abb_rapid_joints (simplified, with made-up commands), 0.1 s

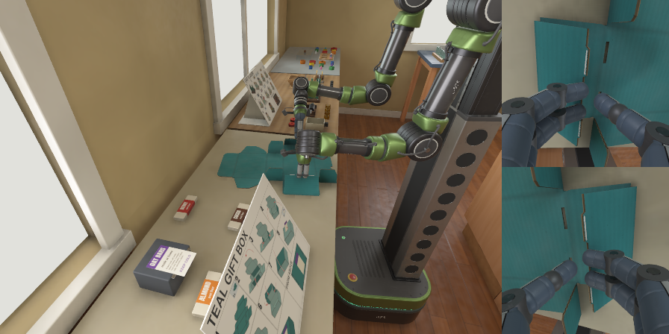R joints 8 1 96 54 -101 91, 464 -156 926, 0 23 -97, 0 -97 -23, 5, tips 0 -17 145, 12 6 143, -12 6 143. L joints 6 1 96 54 -100 92, 466 144 926, 0 -23 -97, 0 -97 23, 6, tips 0 17 145, 12 -6 143, -12 -6 143. Torso joints 755. Base. Camera 558 1026 1554, 10 -82 -57, -99 -10 -3
T_ROB_R: MoveAbsJ [8.2,0.7,96.4,53.7,-101.0,90.9], v10, fine, tool0;
T_ROB_R: g_MoveTo 5.4;
T_ROB_R: Set_thumb [0.0,-16.5,145.1];
T_ROB_R: Set_index [11.5,6.0,142.9];
T_ROB_R: Set_middle [-11.5,6.0,142.9];
T_ROB_L: MoveAbsJ [6.4,0.8,96.3,53.8,-99.5,91.8], v10, fine, tool0;
T_ROB_L: g_MoveTo 5.7;
T_ROB_L: Set_thumb [0.0,17.0,145.3];
T_ROB_L: Set_index [11.5,-5.8,142.9];
T_ROB_L: Set_middle [-11.5,-5.9,142.9];
Set_torso [754.9];
Set_base [0.0,0.0,0.0];

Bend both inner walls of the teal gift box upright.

T_ROB_R: MoveAbsJ [8.2,0.7,89.7,60.0,-97.0,86.2], v300, fine, tool0;
T_ROB_R: g_MoveTo 12.6;
T_ROB_R: Set_thumb [0.0,-16.8,145.2];
T_ROB_R: Set_index [11.5,14.1,146.9];
T_ROB_R: Set_middle [-11.5,13.6,147.0];
T_ROB_L: MoveAbsJ [6.4,1.0,89.1,60.1,-95.7,86.7], v300, fine, tool0;
T_ROB_L: g_MoveTo 13.0;
T_ROB_L: Set_thumb [0.0,16.6,145.3];
T_ROB_L: Set_index [11.5,-13.8,146.4];
T_ROB_L: Set_middle [-11.5,-13.9,146.9];
Set_base [0.0,-0.1,0.0];
